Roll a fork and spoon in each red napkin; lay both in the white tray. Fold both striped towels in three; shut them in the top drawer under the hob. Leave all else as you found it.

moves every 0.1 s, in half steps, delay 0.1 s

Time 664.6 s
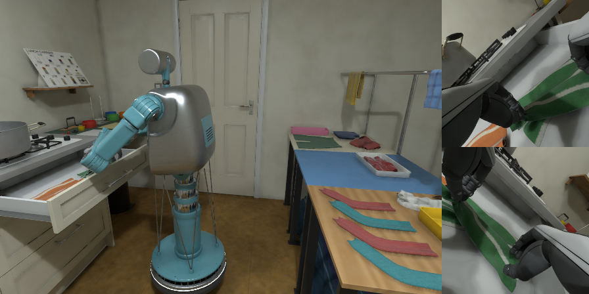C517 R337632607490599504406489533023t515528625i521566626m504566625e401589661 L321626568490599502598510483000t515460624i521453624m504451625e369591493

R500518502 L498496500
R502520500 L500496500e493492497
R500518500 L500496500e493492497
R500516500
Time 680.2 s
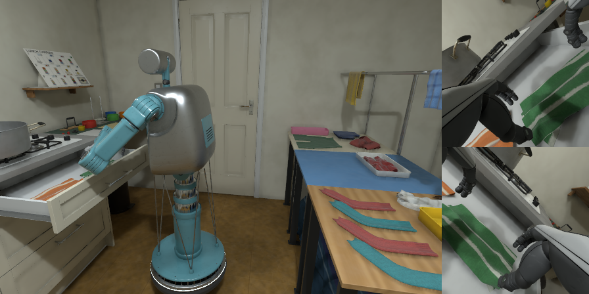C517 R336621613488599502402487518072t515504625i521590626m504590626e403582672 L324622565488599502598512483070t515495624i522410626m504411626e370590488

R489510517 L496514509501500504500t500504500
R491512514501500504500 L495516507501500506500
R490514512501500504500 L497516505
R492518510501500504500 L498516502501500504500
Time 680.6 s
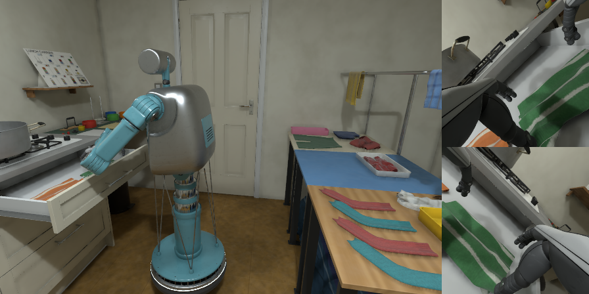C517 R334623616485599503403485518088t515496624i521599625m504598625e405582673 L323625567485599503597516483088t515505624i522402626m504401626e370592489

R495520507501500504500 L500516502
R498522502e504502501 L500518502
R500522500 L500518500
R498520500 L500518500
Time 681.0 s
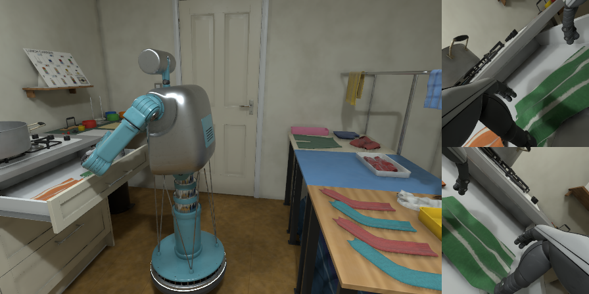C517 R333628618483598503403483518088t515496625i521599625m504599625e406583673 L322629567483598503597517483088t515505624i522402626m504401626e372593490

R500518500 L500514500
R500514500 L500510500
R500510500 L500508500
R500506500 Le496496499
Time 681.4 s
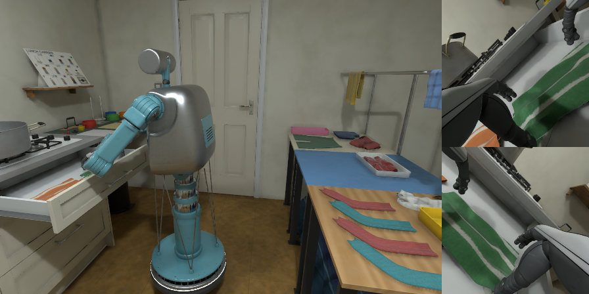C517 R333631618483598503403483518088t515496625i521599625m504599625e407584673 L322632567483598503597517483088t515505624i522402626m504401626e373594489

hold
hold
hold
R500506500 L500506500
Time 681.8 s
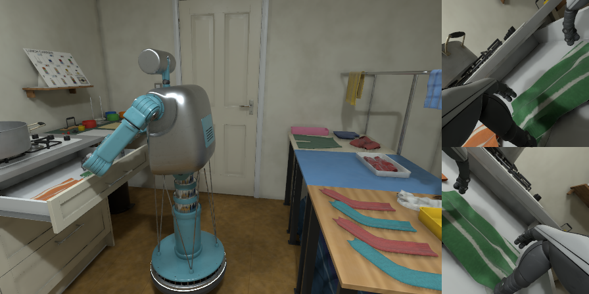C517 R333632618483598503403483518088t515496625i521599625m504599625e407584673 L322632567483599503597517483088t515505624i522402626m504401626e372593489

R502512498 L500512500
R502514498 L502514500
R502512498 L502514500
R502514498 L502514500
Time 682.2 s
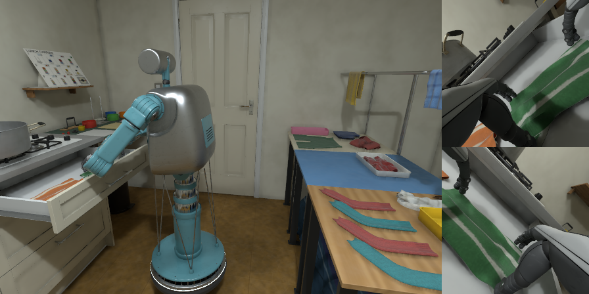C517 R333634618483598503403483518088t515496625i521599625m504599625e407585672 L323634567483599503597517483088t515505624i522402626m504401626e373594489

R500514498 L502512500
R500508500 L500508500
Rt501500500
hold
